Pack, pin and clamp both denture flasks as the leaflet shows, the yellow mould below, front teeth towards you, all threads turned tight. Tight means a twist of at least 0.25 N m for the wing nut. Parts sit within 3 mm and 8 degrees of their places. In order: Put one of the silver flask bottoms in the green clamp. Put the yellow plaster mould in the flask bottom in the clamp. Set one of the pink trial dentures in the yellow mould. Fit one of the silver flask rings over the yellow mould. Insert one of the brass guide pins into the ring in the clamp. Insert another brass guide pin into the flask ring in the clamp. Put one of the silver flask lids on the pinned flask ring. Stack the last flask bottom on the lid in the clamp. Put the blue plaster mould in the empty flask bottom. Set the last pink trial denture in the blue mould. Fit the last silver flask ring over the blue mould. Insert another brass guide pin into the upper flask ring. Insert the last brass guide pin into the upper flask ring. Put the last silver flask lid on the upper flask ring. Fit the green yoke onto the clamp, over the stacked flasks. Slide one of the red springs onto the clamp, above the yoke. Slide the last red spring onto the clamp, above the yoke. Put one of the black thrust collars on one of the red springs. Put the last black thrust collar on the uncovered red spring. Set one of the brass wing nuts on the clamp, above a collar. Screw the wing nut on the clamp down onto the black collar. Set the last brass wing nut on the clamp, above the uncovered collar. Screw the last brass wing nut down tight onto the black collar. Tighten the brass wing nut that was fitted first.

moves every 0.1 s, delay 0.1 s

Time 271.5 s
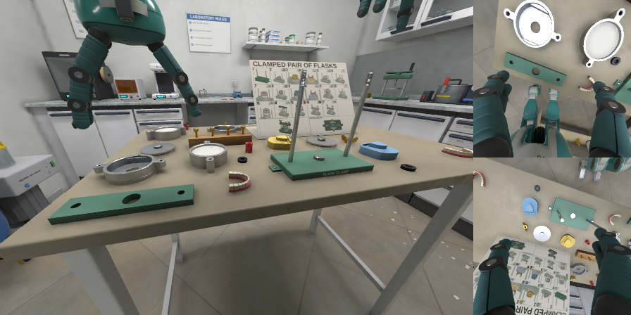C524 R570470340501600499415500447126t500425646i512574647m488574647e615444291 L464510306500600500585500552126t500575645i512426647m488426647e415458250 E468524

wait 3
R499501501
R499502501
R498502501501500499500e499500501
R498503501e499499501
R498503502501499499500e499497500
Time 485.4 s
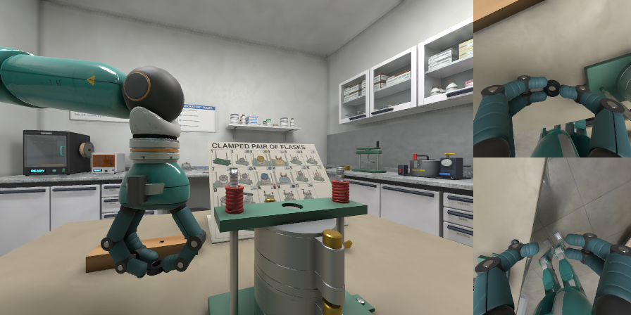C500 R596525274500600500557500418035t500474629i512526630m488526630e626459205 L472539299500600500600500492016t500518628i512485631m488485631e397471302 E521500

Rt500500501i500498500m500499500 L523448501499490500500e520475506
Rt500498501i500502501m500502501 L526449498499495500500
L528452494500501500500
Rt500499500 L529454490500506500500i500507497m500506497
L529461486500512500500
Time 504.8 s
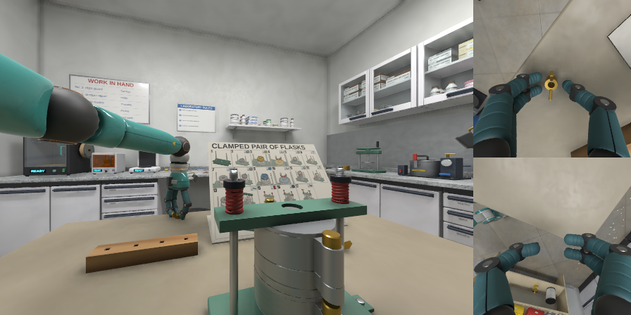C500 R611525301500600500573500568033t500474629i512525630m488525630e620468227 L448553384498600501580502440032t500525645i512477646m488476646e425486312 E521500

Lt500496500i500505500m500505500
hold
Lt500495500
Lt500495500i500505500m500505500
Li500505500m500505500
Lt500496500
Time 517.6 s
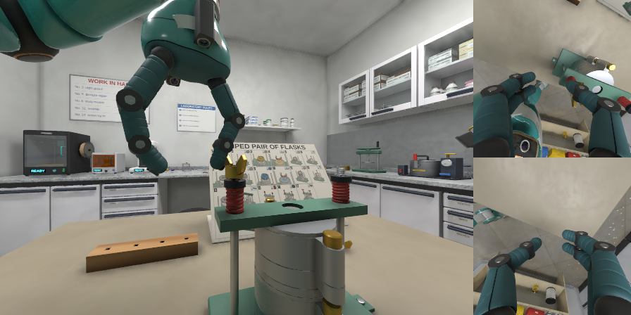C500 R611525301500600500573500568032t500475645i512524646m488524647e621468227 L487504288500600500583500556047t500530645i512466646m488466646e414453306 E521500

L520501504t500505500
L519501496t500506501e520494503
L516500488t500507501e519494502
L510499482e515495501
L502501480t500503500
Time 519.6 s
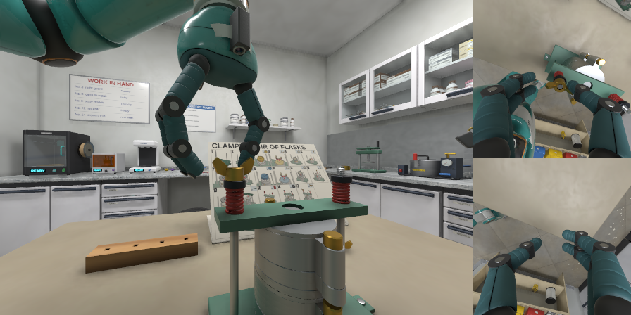C500 R611525301500600499573500568032t500475645i512524646m488524647e620468227 L495504288500600500583500556051t500534645i512466646m488466646e422454308 E521500

L500500480t500503500
L496500484
L495500490t500499500e497495498
L496500496t500497500
Lt500495500
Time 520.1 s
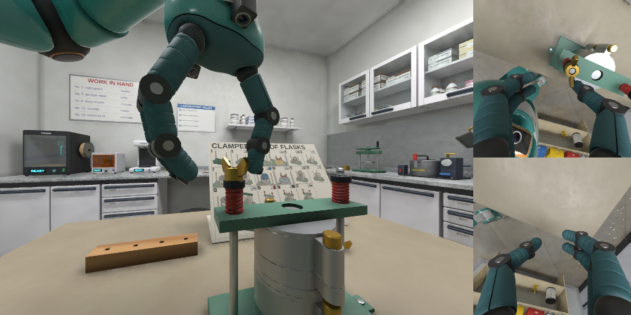C500 R611525301500600499573500568032t500475645i512524646m488524647e620468227 L494504280500600500583500556057t500540645i512466646m488466646e425452308 E521500

L499500499t500494500
Lt500494500
Lt500494500
Lt500494500
hold
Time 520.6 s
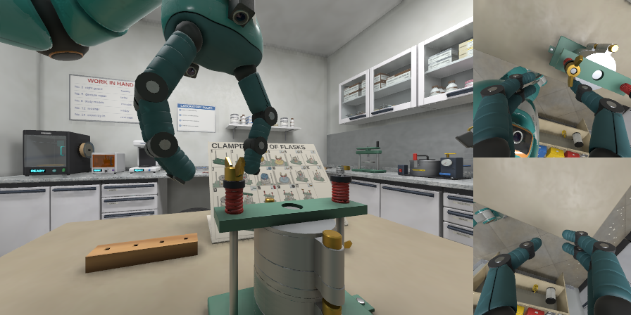C500 R611525301500600500573500568032t500475645i512524646m488524647e620468227 L494504280500600500583500556054t500537646i512466646m488466646e425451308 E521500

Lt500495499
Lt500495499
Lt500496499i500499500m500499500
L500496500
L499490499
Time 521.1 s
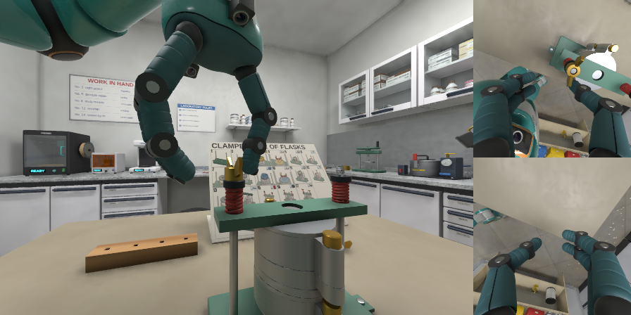C500 R611525301500600500573500568032t500475645i512524646m488524647e620468227 L494504280500600500583500556052t500535646i512466646m488466646e425451308 E521500

L499482500t500497499i500499500
R499500500 L497475501500501500500
R493501504 L487475503500503500500t500501500
R485502510 L475478507500506500500t500503500
R473502519 L461486511500510500500
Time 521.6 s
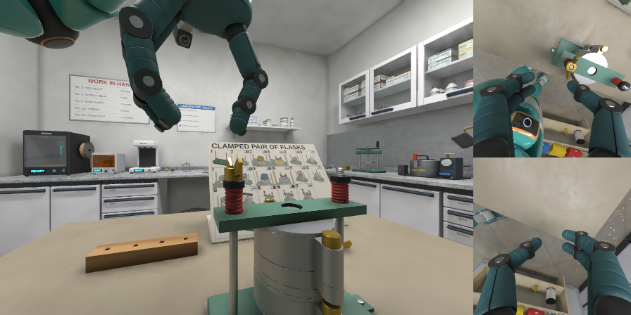C500 R609526303500600500573500568032t500475645i512524646m488524647e620468228 L490493281500600500585500553051t500533645i512465646m488466646e422447306 E521500

R463503526501500499500 L449494514500512500500
R456504530 L443499515500513501500e440508473
R452505532 L442501515500514501500
R451506533 L443503514500515501500
R451507533501500499500 L443505514500515501500
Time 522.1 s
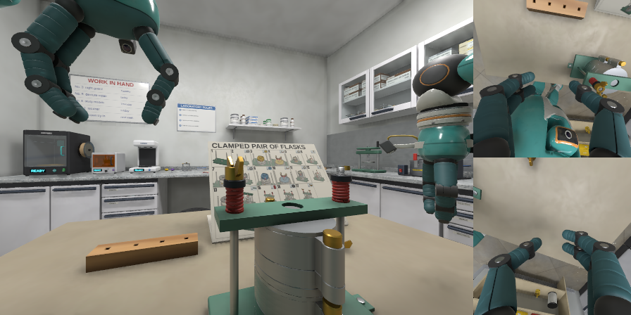C500 R587528318501600500573499568032t500475645i512524646m488524647e610470244 L462490289500600500595500532053t500536645i512465646m488466646e393451293 E521500

R452509533 L442505515500514501500
R453510532502500499500 L443505515500514500500
R458515528 L448504514500513500500
R465520523 L454504512501512501500
R478521516 L466503509501509501500
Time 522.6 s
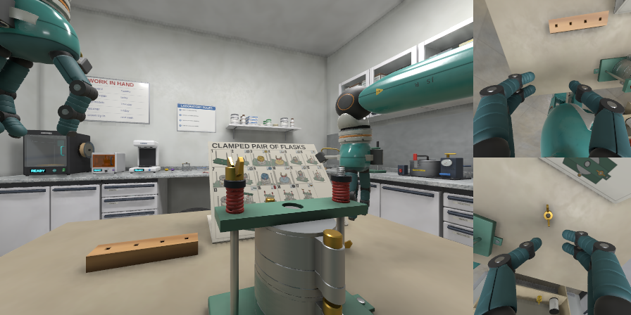C500 R562534335502600502573497568032t500475645i512524646m488524647e588474262 L432493297501600499600499507053t500536645i512465646m488466646e369452263 E521500

R491518508 L478502506500506501500
R498511503 L489501503e497502493
L497500501500501500500e498503499
L500500500
hold
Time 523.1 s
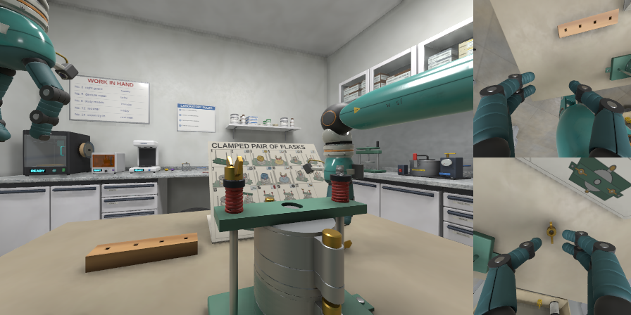C500 R558540338502600502573497568032t500475645i512524646m488524647e580478266 L423494299500600500600500499053t500536645i512465646m488466646e366451253 E521500

hold
hold
hold
R500509499
R499520498500499500500
R499526498 L500500500
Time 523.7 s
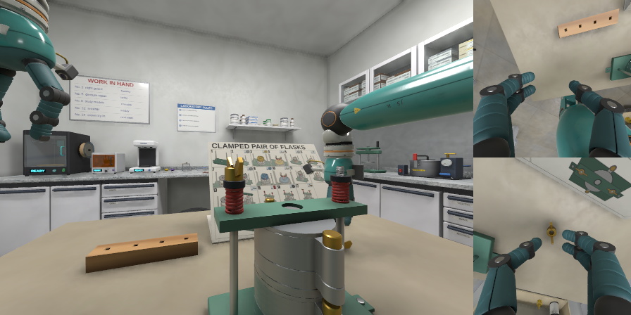C500 R558542338502600502573497568032t500475645i512524646m488524647e580479266 L423494299500600500600500499053t500536645i512465646m488466646e366451254 E521500

R500524499500499500500
R500519500
R500511500
R501505500
hold
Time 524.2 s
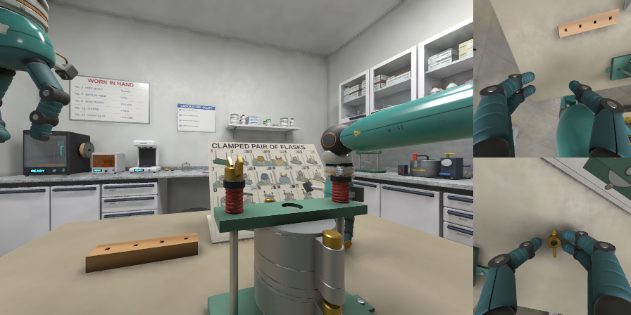C500 R557553337502600502572497569032t500475645i512524646m488524647e580485266 L423494299500600500600500499053t500536645i512465646m488466646e366451253 E521500

hold
Rt500503500i500496500m500496500
R500502500500500500500t500504500i500495500m500495500
Rm500495500
Rt500504500i500495500m500495500
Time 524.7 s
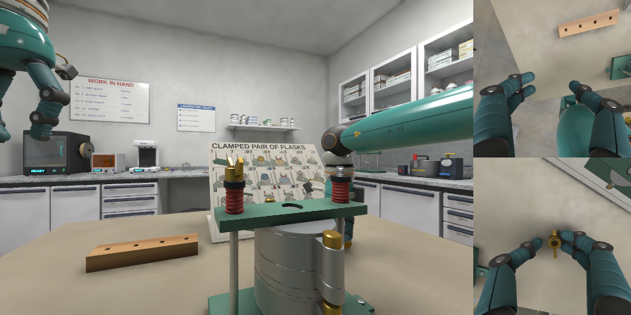C500 R557553337502600502572498569027t500477645i512520646m488520647e580485266 L423494299500600500600500499053t500536645i512465646m488466646e366452254 E521500

Rt500504500i500495500m500495500
Ri500495500m500495500
Rt500504500i500495500m500495500
Rt500504500i500495500m500495500
Ri500496500m500495500
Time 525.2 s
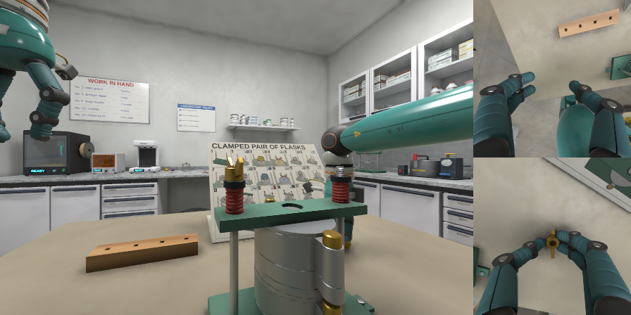C500 R557553337502600502572498569016t500481645i512514647m488514647e580485266 L423494299500600500600500499053t500536645i512465646m488466646e366451254 E521500

Rt500504501i500497500
Rt500503499i500497499m500497499
Rt500508497i500494497m500494497
Rt500512494i500491495m500490495
Ri500491496m500491496
Rt500512495i500491497m500491496
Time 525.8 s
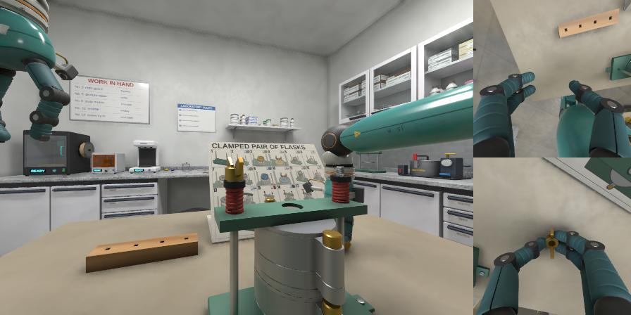C500 R557553337502600502572498569011t500483645i512511646m488511646e580485266 L423494299500600500600500499053t500536645i512465646m488466646e366451254 E521500

Rt500512496
hold
hold
R501496500
R501490500
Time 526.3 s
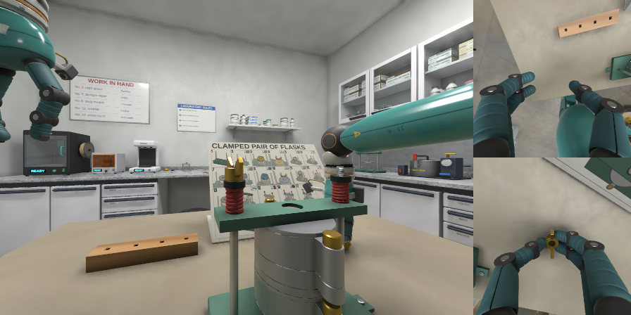C500 R557553337502600502572497569010t500483645i512511646m488511646e580485266 L423494299500600500600500499053t500536645i512465646m488466646e366451254 E521500

R499481499500501500500
R497475495500503500500
R492464488500506500500
R487456480500509500500
R483452475500512500500
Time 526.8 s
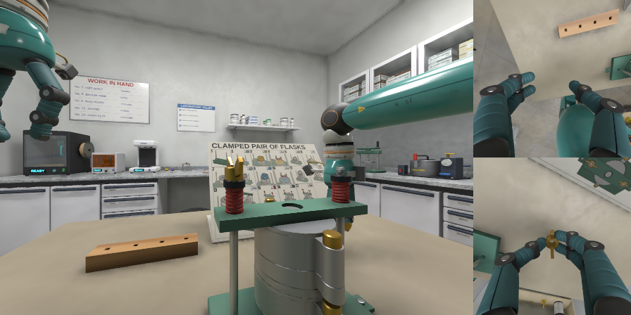C500 R555539333502600502577497564010t500483645i512511646m488511646e583478264 L423494299500600500600500499053t500536645i512465646m488466646e366451253 E521500

R481452471499515501500
R479452469499516501500e510469490
R478453467499516500500
R478454467499517500500
R477455467499517501500
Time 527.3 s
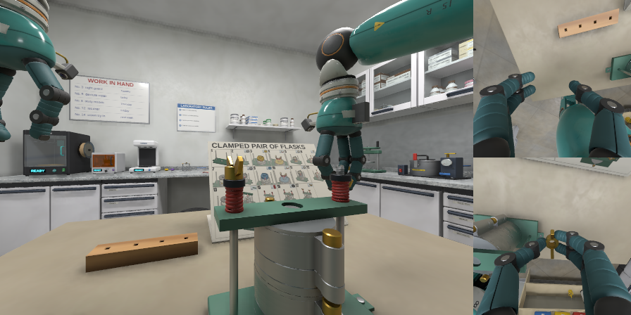C500 R544512317503600502592497540010t500484645i512511646m488511646e590462259 L423494299500600500600500499053t500536645i512465646m488466646e366451254 E521500

R478460468499517501500
R480467470499516500500
R484481476499512500500
R488495483499509501500
R493506491499505501500
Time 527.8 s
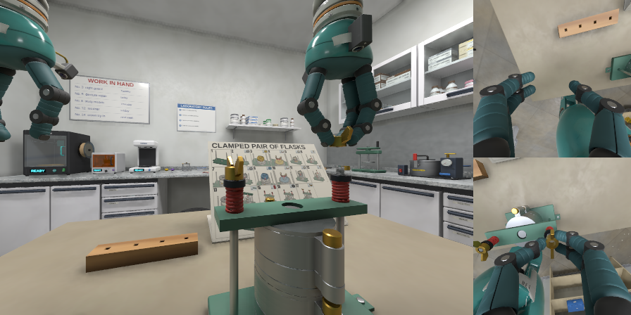C500 R534496302503600501599497513010t500484645i512511646m488511646e590450255 L423494299500600500600500499053t500536645i512465646m488466646e366451254 E521500

R497512497499502500500
R499510499
hold
hold
hold
hold
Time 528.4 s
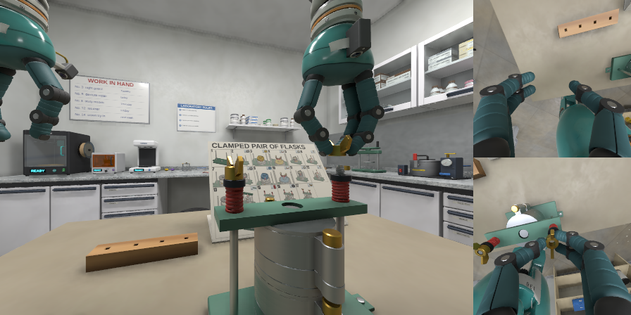C500 R533499300503600500599497510010t500484645i512511646m488511646e590452255 L423494299500600500600500499053t500536645i512465646m488466646e366451254 E521500

R502503500
R503505499
R502506499
R500505500
R500506500
R500507500
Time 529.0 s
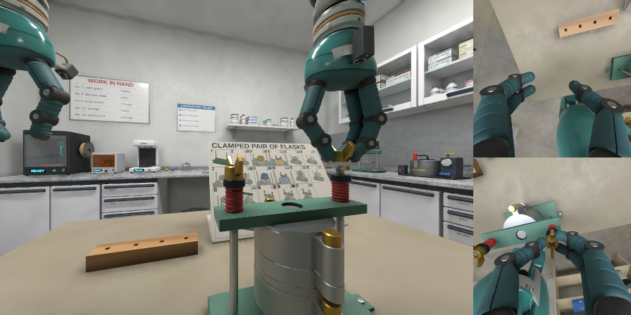C500 R533502300503600500599497510010t500484645i512511646m488511646e591453255 L423494299500600500600500499053t500536645i512465646m488466646e366451254 E521500

R500505500
R500503500
R500503500
R500504500
hold
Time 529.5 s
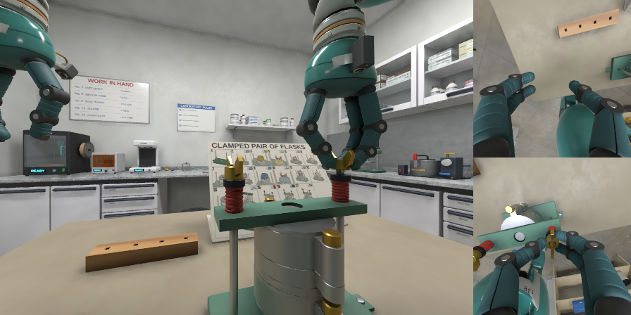C500 R534504300503600500599497510010t500484645i512511646m488511646e592454255 L423494299500600500600500499053t500536645i512465646m488466646e366451254 E521500

hold
R499502500
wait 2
Rt500506498i500495498m500495499
Rt500499500i500499500m500499500
Rt500498500i500501500m500501500
Rt500497500i500503500m500503500
Rt500497500i500504500m500504500
Rt500492500i500511500m500511500
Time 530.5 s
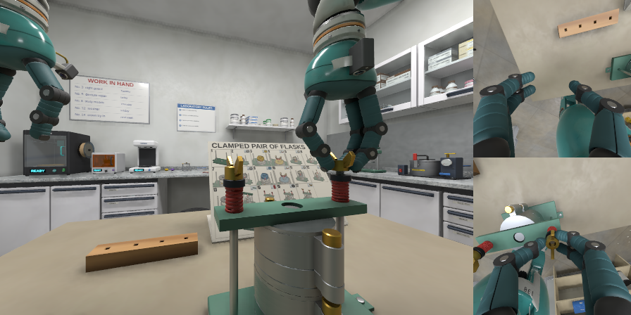C500 R533505300503600500599497510015t500482645i512513647m488513647e592454255 L423494299500600500600500499053t500536645i512465646m488466646e366451254 E521500

Rt500492501i500513500m500513500
Ri500510500m500510500
Ri500505500m500505500
Rt500499500m500501500
hold
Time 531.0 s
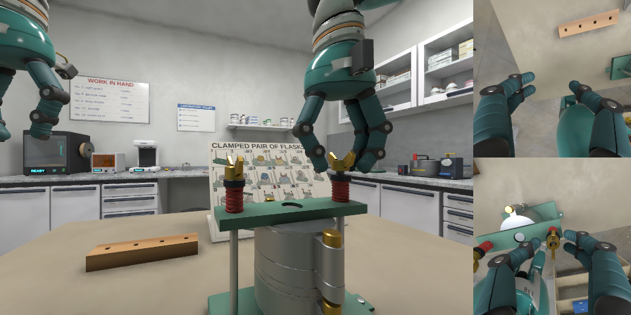C500 R533505299503600500599497510036t500473646i512526647m488526647e592454255 L423494299500600500600500499053t500536645i512465646m488466646e366451254 E521500

hold
R503497503500500502500t500492500i500508500m500507500
R505494506500500503500m500508500
R508495509
R510497511
R513498511
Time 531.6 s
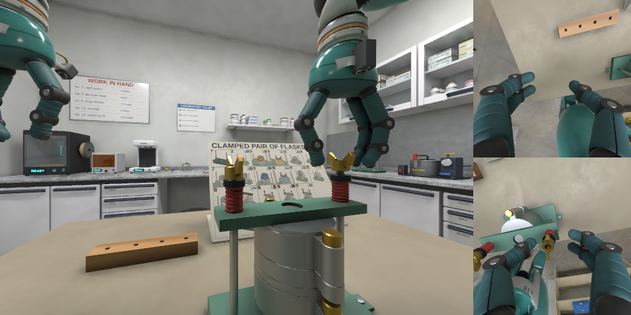C500 R536503303500600500600500510051t500466646i512533647m488533647e593455255 L423494299500600500600500499053t500536645i512465646m488466646e366451254 E521500

R517499510
R520500504
R520501497
R517501490e515498487
R512501485e514495486
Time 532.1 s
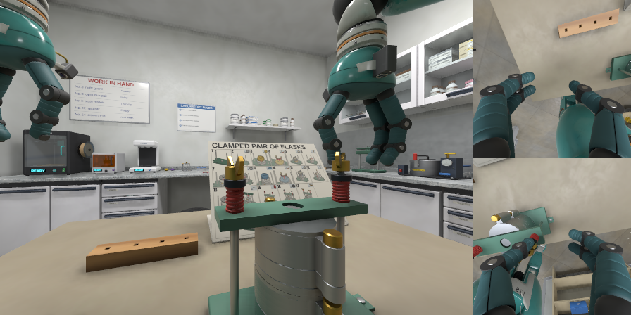C500 R545503305500600500600500510055t500462646i512534647m488534647e597456252 L423494299500600500600500499053t500536645i512465646m488466646e366451253 E521500

R504500480t500504499e512497488
R496501479
R489501483
R483501488
R480500495t500498501
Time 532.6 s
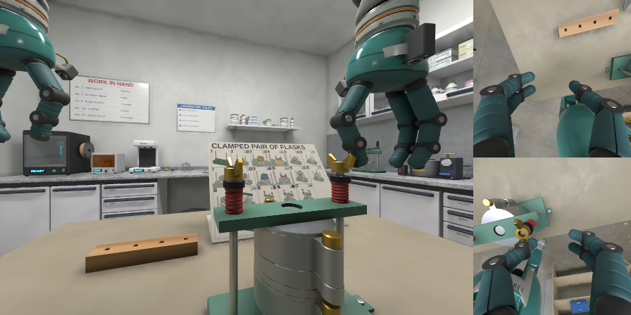C500 R545503296500600500600500509048t500468645i512534647m488534647e601454248 L423494299500600500600500499053t500536645i512465646m488466646e366451253 E521500

R479500502t500496501
R482500510t500495501
R487500516t500494501
R496500520
R504500520t500497500
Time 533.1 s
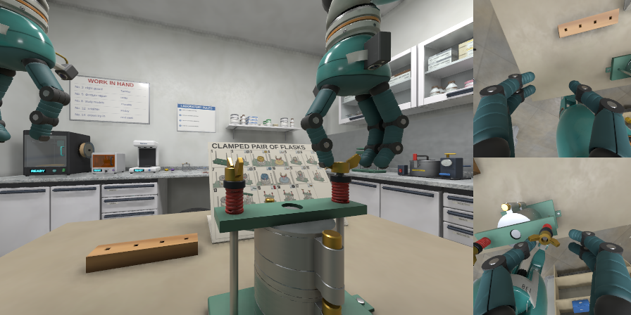C500 R536503300500600500599500510052t500465646i512534647m488534647e595454253 L423494299500600500600500499053t500536645i512465646m488466646e366451254 E521500

R512501516
R517501510
R519500502t500502500
R519500495t500504500
R515500489t500505500
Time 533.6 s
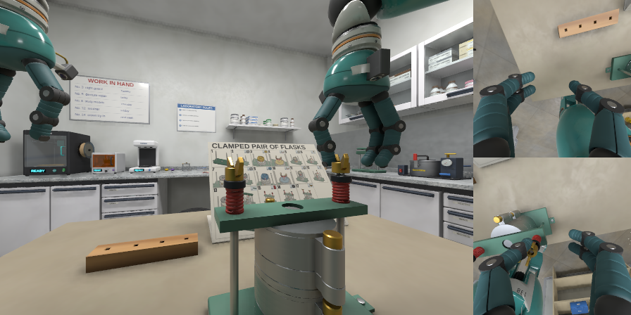C500 R544503305500600500600500510057t500460646i512534647m488534647e595456253 L423494299500600500600500499053t500536645i512465646m488466646e366451253 E521500

R510501483t500506500
R502501479t500505500
R495501479
R488500483t500502499
R482501489
